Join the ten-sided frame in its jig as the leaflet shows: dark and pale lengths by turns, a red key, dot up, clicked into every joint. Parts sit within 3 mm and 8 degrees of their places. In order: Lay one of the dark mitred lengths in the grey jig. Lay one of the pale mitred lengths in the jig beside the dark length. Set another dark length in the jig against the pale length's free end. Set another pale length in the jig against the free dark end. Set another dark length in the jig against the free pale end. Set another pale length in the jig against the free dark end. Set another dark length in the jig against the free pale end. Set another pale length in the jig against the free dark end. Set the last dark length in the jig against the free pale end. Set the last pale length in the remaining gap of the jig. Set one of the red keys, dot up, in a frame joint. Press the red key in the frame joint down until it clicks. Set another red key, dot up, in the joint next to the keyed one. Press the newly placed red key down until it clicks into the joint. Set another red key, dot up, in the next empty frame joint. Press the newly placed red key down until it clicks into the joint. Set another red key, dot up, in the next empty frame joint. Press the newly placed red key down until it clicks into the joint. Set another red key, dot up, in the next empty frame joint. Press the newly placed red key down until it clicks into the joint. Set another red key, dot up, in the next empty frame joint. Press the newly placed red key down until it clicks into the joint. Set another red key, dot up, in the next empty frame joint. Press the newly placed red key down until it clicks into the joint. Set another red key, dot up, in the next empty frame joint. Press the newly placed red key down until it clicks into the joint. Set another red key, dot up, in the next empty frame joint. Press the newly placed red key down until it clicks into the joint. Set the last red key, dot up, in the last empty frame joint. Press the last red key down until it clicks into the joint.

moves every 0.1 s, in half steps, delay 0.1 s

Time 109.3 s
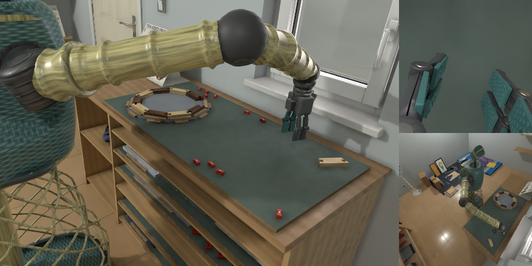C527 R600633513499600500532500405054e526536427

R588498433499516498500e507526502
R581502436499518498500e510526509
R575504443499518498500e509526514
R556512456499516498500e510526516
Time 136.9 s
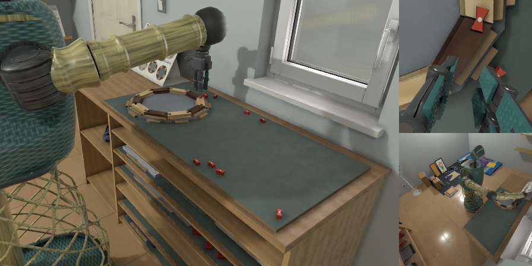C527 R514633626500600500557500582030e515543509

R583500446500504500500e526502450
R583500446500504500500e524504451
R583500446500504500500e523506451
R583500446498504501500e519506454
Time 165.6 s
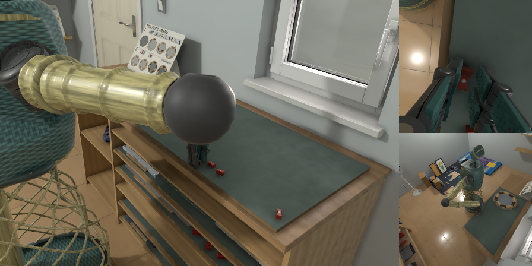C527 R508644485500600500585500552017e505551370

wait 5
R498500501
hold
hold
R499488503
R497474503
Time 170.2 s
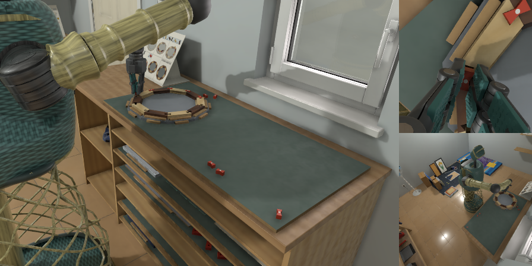C527 R435637616500600500597500474014e499530526

R500512500
R499514498
hold
R500514500
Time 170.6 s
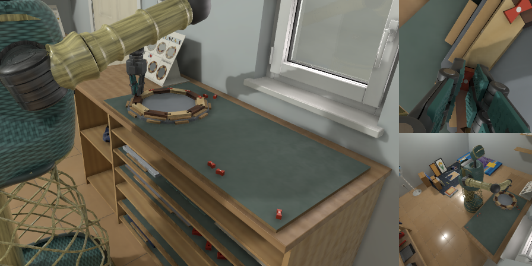C527 R435637616500600501596501474014e499530526

R500514500497500499500
hold
R498514501
R498504501e504506499
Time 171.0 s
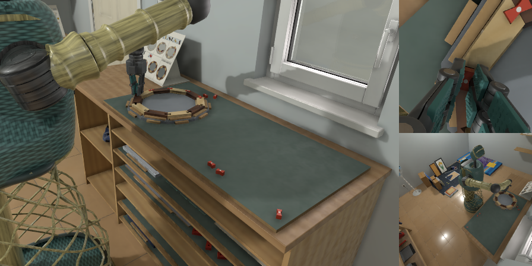C527 R435637616500600500596500474014e499530526

R500496500e505504496
R500494500
hold
R498502501
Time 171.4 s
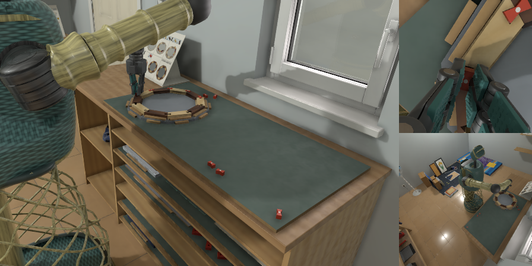C527 R435637616500600500597500474014e499530526

R500508500
R500512500
R500514500
R502516499
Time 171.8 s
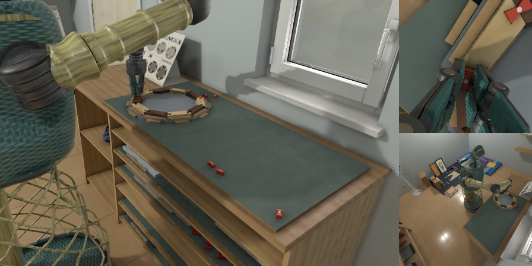C527 R435637616500600500596500474014e499530527

hold
R500516500
hold
R500514500
R500504500
R500496500
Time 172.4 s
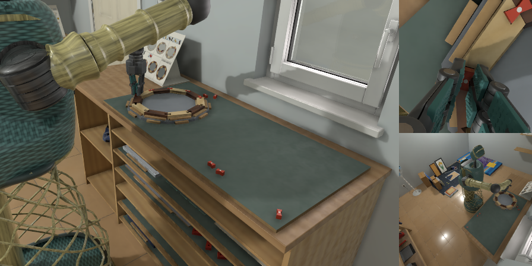C527 R435637616500600500596500474014e499530526

R500494500
hold
R500502500
R500510500e504512500
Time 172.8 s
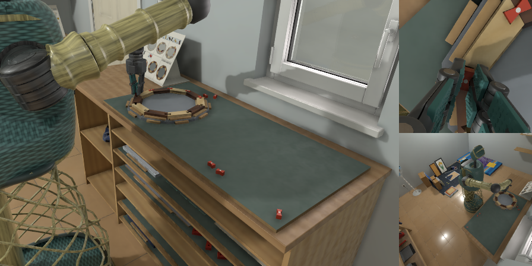C527 R435636616500600500597500474014e498529526

R500512500
R500514500
R500516500500498500500
hold
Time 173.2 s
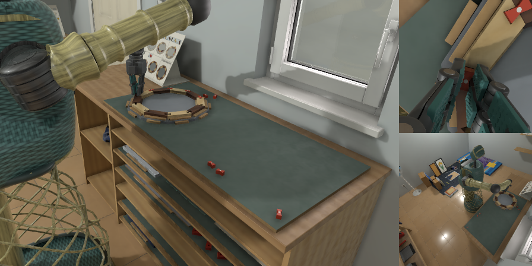C527 R435637616500600500597500474014e499530526

hold
R500504500
R500496500
R502494499
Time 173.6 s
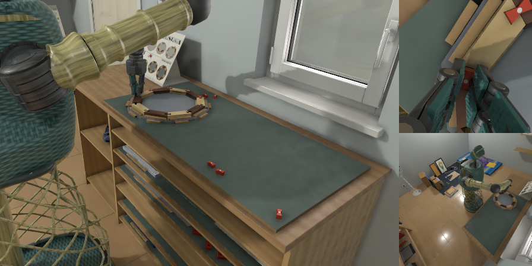C527 R435637616500600500597500474014e499530526

hold
R502502499
R502510499
R500512500
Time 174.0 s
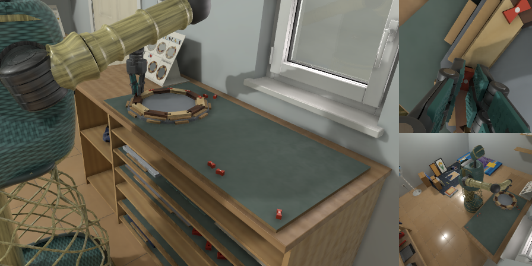C527 R436638616500600500597500475014e499530526

R500512500
Re504510500
hold
R498500501
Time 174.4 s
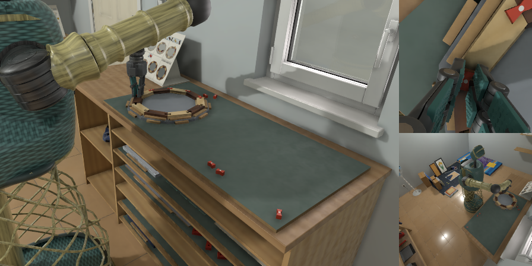C527 R436639616500600500597500475014e499531526

R498500501
R498500501500500500510
R500500500500500500508
hold
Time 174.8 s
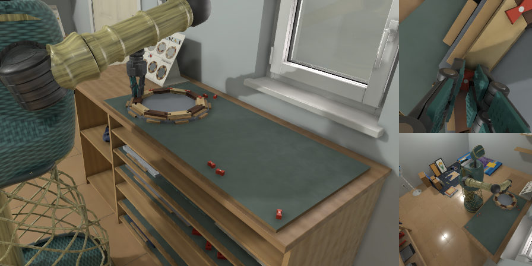C527 R436639616500600500597500475020e499531527

hold
hold
R500494500
R500490500500500500478
R500492500
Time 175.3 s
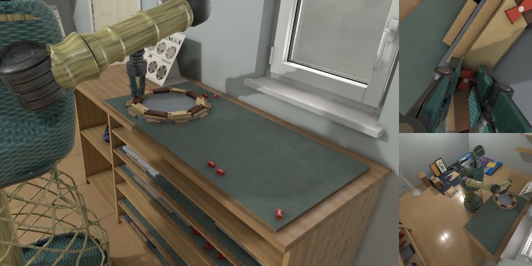C527 R436639616500600500597500475022e499531527

hold
hold
hold
R498504501
R498508501
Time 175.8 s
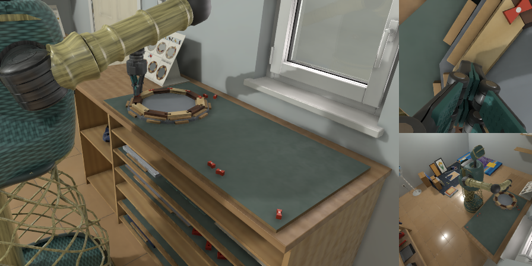C527 R436638616500600500597500475000e499531526

R500508500
hold
R500504500
R500504500
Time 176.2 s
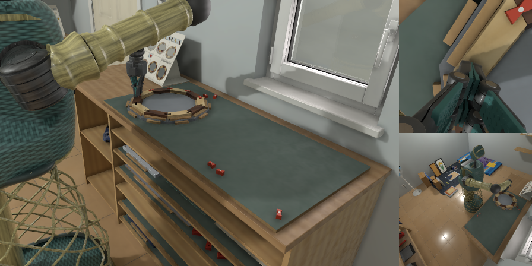C527 R436639616500600500597500475000e499531527

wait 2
R500508500
R500514500
R500520500
R502524499
hold
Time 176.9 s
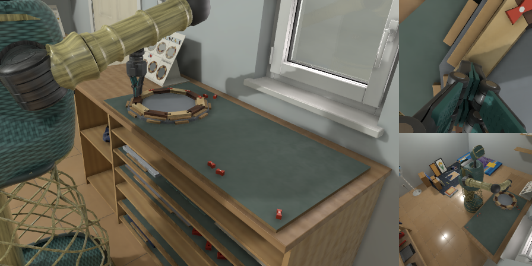C527 R435639616500600500597500475000e499531527

hold
R502512499e504514500
R502498499500500500524
R502486499
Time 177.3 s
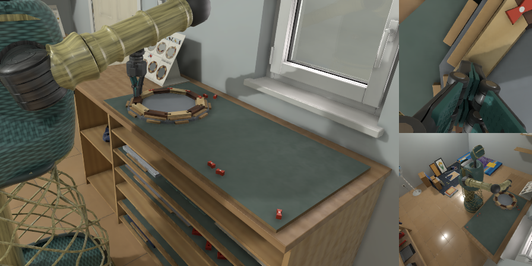C527 R436639616500600500597500475002e499532526

R500476496
R511470479500494500500
R527472458500486500500e530484453
R543482433500484500500e543490433
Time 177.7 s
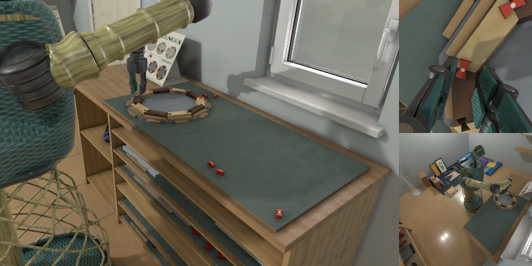C527 R439633611500600500598500479030e502528521

R552494417498484501500e551490417
R556500409498484501500e549492412
R556500409498484501500e547494408
R557500411500484500500e544494405
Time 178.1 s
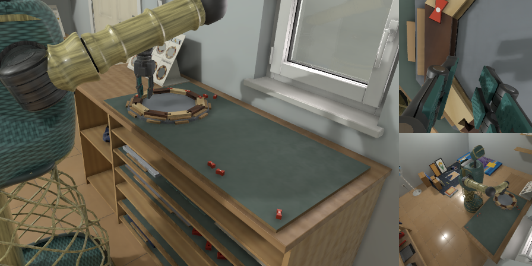C527 R450633592500600500600500492030e513526502

R559500410500486500500e539494403
R557502406497486499500e536498400
R558500408497484499500e532500397
R558500408498484501500e527502394
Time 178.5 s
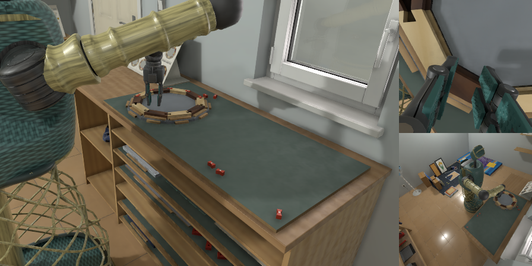C527 R463633572500600500600500503030e521525479

R557498411498484501500e522500392
R557500411497484499500e519502389
R556500409497484499500e514508386
R557500411500486500500e508510382
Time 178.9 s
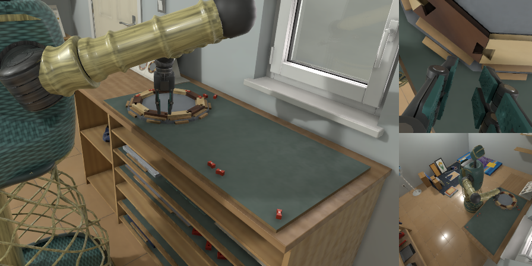C527 R476633553500600500599500515030e525526454

R557500411500486500500e503512382
R557500411497484499500e498516386
R557500411497484499500e491516384
R557500411498484501500e484518382
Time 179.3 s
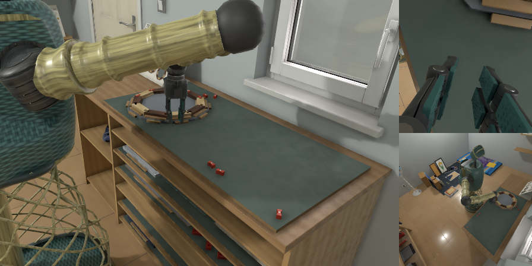C527 R488633533500600500596500527030e525530427

R557498411500484500500e478522382
R556500409499484498500e474526382
R556500409497484499500e469528386
R557500411497486499500e464532390
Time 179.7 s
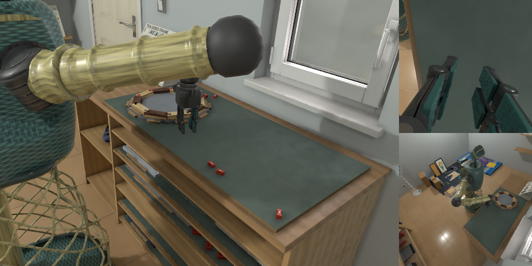C527 R500633513500600501592500538030e519536401

R559500410497486499500e459536394
R559498410499484498500e453538396
R557500413500484500500e450542399
R553506419497484499500e454542417
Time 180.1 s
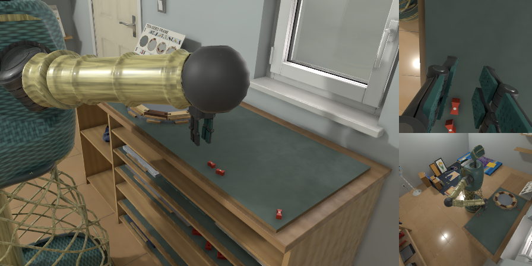C527 R513633494499600501587500549030e509545377

R547514430497486499500
R531522452497488499500
R517526472497488499500
R507518489
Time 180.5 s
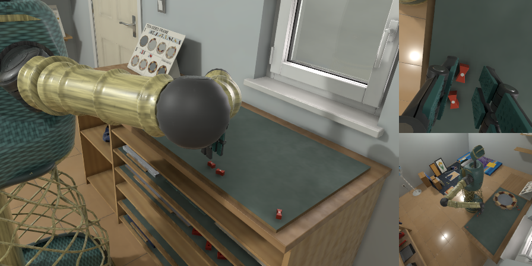C527 R520637482500600500582500558030e502551367

hold
hold
hold
hold
R499514503500498500500
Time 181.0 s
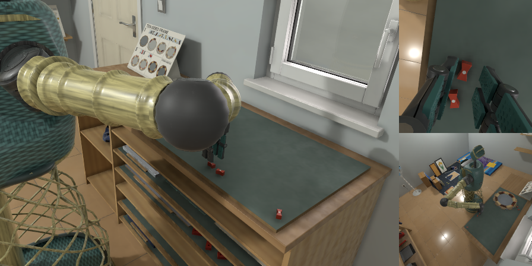C527 R520638482500600500581500558030e502551367

R497528503500496500500
R496530501
R498522501
R500512500
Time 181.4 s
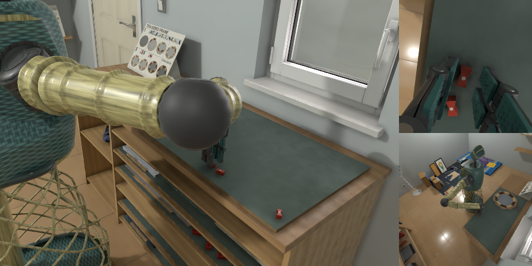C527 R520643482500600499580500560030e504552368

R500504500
hold
R498500501500500500470
hold
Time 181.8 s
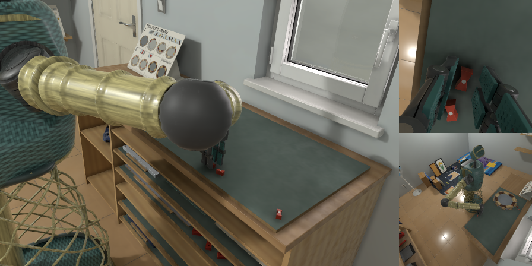C527 R520644482500600500580500560030e504552368

hold
hold
hold
hold
R500488500
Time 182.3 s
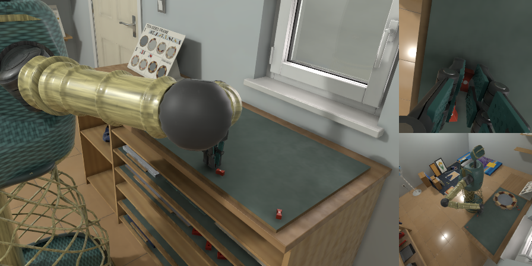C527 R520644482500600500580500560014e504552368

R499474503
R490456512500502500500
R480446527500504500500e507482512
R462456552500506500500e525472538
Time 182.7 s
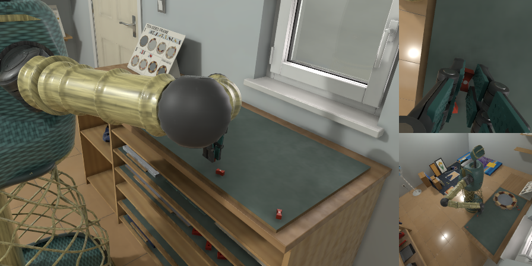C527 R518636485500600500581500558014e504550369

R447474571500506500500
R440490582500504500500
R435496584501504502500
R435500584501506502500e545464600
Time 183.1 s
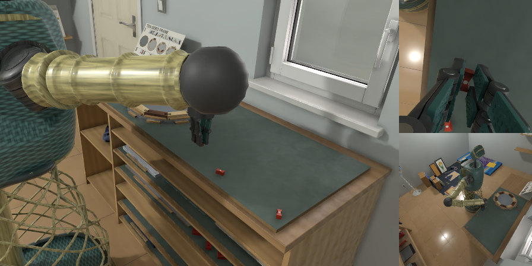C527 R506633501500600499583500555014e513539387

R437500583500506500500e542472604
R437500585502506499500
R437500585503504501500
R436500586501504502500e529474613
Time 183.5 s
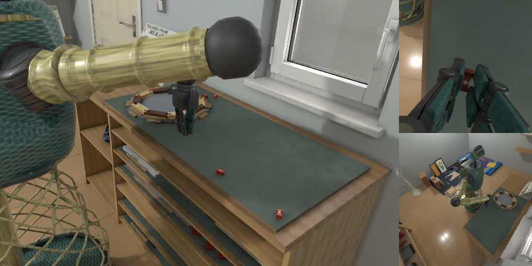C527 R494633517501600499586500552014e520534405

R437500585501506502500e523480615
R437500585e517480615
R437500583502504499500e511486617
R437500583502506499500e505486618
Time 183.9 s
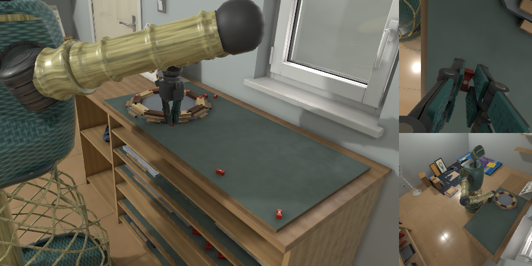C527 R478633537500600499587500548014e525528438

R437498585503506501500e498488616
R437500583501506502500e493490615
R439500582e490496612
R439500582502504499500e485496610
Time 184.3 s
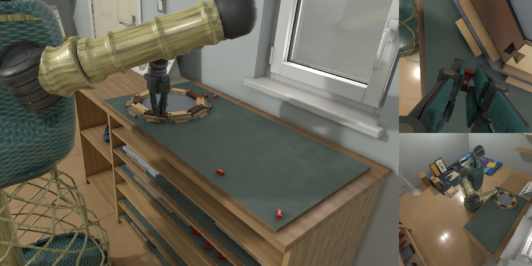C527 R466633553500600499589500545014e525526457

R437500583502506499500e480498608
R437500583501506502500e475500605
R439500584501506502500e470500603
R439498582e466502600
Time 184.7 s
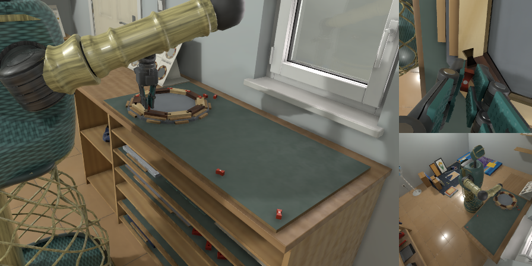C527 R451633573500600499591501541014e518525487

R438498580502504499500e464504594
R444502574502506499500e466506583
R453504562503506501500e468508569
R468510541503504501500e479510546
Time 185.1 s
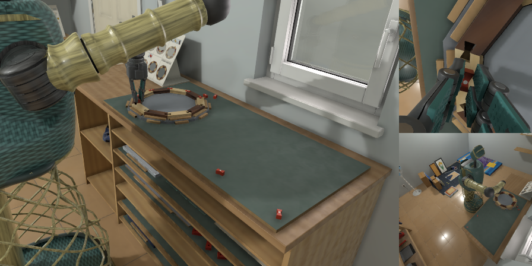C527 R439633589500600499593500537014e511526506

R482514521502504499500e489510528
R495510508
R501504502500500500500
hold
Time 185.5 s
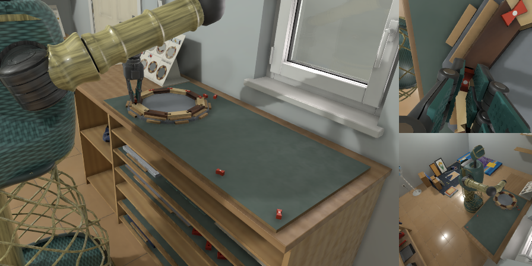C527 R436635592500600500593500536014e509528510

hold
hold
hold
R502504499
R504510499
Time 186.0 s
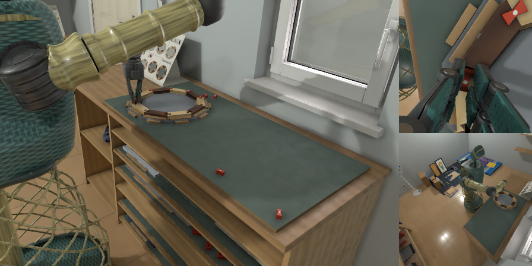C527 R437636592500600500593500536014e509528510

R502512499
R500510500
R500512500
R500512500
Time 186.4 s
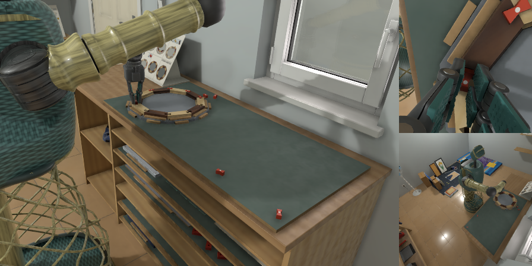C527 R437638592500600500593500536014e509529511

hold
R500502500
hold
R498500501
R498500501500500500510
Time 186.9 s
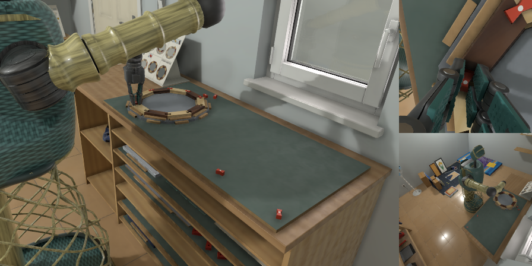C527 R437639592500600500593500536014e509529511

R498500501500500500508
hold
hold
R500498500
R500492500
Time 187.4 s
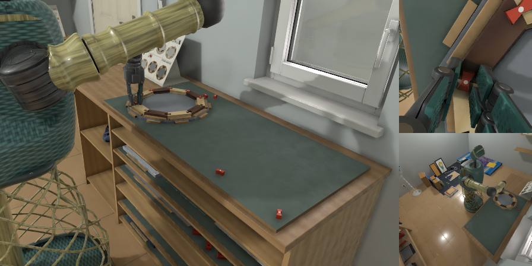C527 R437639592500600500593500536022e509529511

R500488500500500500478
hold
hold
hold
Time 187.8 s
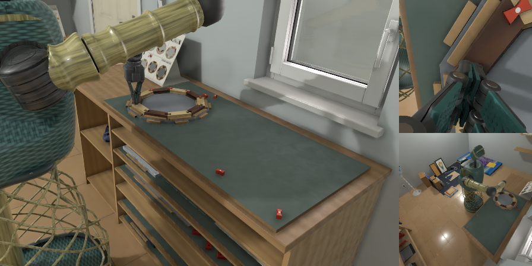C527 R437638592500600500593500536000e509528511

hold
R499504498
R500508500
R500508500e503510501
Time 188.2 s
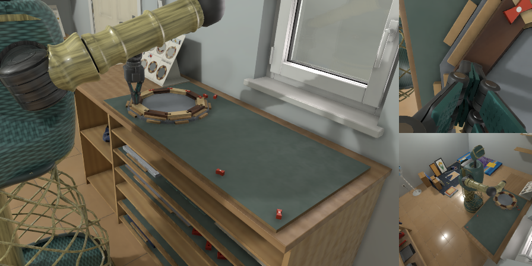C527 R437639592500600500593500536000e509529511

R498504501
hold
R500504500
hold
hold
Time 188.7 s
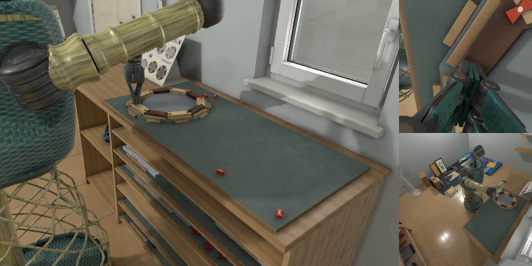C527 R437639592500600500593500536000e509529511

R500508500
R500514500
R500520500
R500524500
R500526500
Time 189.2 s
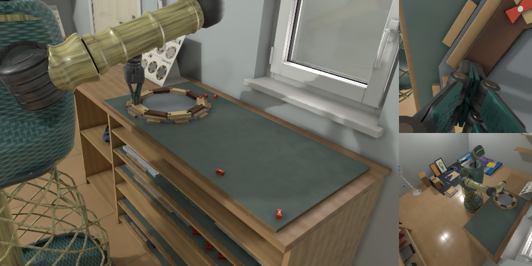C527 R437639592500600500593500536000e509529511

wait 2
R500512500
R500498500500500500524e503504497
R500488500
R503476501500502500500
